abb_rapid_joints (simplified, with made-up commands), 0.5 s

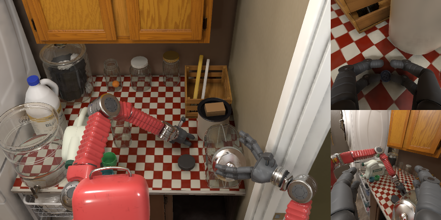R joints 66 18 -20 95 116 -79 50, 480 -9 449, -20 98 -7, 97 21 15, 126, tips 18 -74 147, 18 74 147, -18 74 147, -18 -74 147. L joints -65 136 29 91 -135 28 5, 671 407 14, 65 11 -75, 17 -98 0, 12, tips 18 15 129, 18 -12 128, -18 -18 131, -18 18 131. Torso joints 422. Camera -110 -407 1343, 44 55 -71, 77 -64 -2
T_ROB_R: MoveAbsJ [66.5,18.4,-19.8,94.7,116.4,-79.1,49.7], v10, fine, tool0;
T_ROB_R: g_MoveTo 126.1;
T_ROB_R: Set_thumb [18.4,-73.8,146.7];
T_ROB_R: Set_index [18.4,73.6,146.7];
T_ROB_R: Set_middle [-18.4,73.6,146.7];
T_ROB_R: Set_ring [-18.4,-73.6,146.7];
T_ROB_L: MoveAbsJ [-64.8,136.0,29.1,91.0,-135.0,27.6,5.2], v10, fine, tool0;
T_ROB_L: g_MoveTo 11.6;
T_ROB_L: Set_thumb [18.4,15.5,128.7];
T_ROB_L: Set_index [18.4,-12.1,127.9];
T_ROB_L: Set_middle [-18.4,-18.4,130.5];
T_ROB_L: Set_ring [-18.4,18.4,130.9];
Set_torso [422.1];

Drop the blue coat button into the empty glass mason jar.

T_ROB_L: MoveAbsJ [-57.8,138.1,26.4,93.1,-123.4,31.6,2.4], v100, fine, tool0;
T_ROB_L: g_MoveTo 11.7;
T_ROB_L: Set_thumb [18.4,16.1,128.8];
T_ROB_L: Set_index [18.4,-12.6,128.3];
T_ROB_L: Set_middle [-18.4,-12.8,127.9];
T_ROB_L: Set_ring [-18.4,12.4,127.9];
